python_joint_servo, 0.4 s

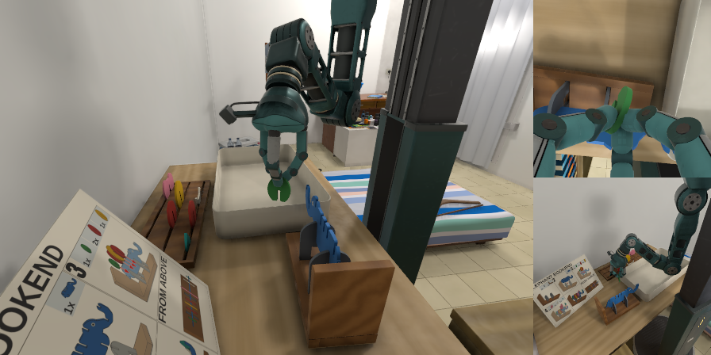R joints -53 -4 135 15 -91 162, 240 261 210, 1 3 -100, -24 -97 -4, 1, tips 0 -13 152, 6 3 150, -6 3 151. Torso joints 783. Base. Camera 230 681 404, 8 -90 -42, -100 -7 -2
arm.servo_j([-0.924, -0.075, 2.352, 0.263, -1.583, 2.833])
arm.gripper.move(0.001)
arm.move_thumb(0.000, -0.013, 0.152)
arm.move_index(0.006, 0.003, 0.150)
arm.move_middle(-0.006, 0.003, 0.151)
torso.move(0.783)
base.move(0.000, 0.000, 0.000)

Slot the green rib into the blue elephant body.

arm.servo_j([-1.208, 0.068, 2.253, 0.258, -1.611, 2.857])
arm.gripper.move(0.019)
arm.move_thumb(0.000, 0.009, 0.138)
arm.move_index(-0.019, -0.011, 0.131)
arm.move_middle(0.019, -0.011, 0.130)
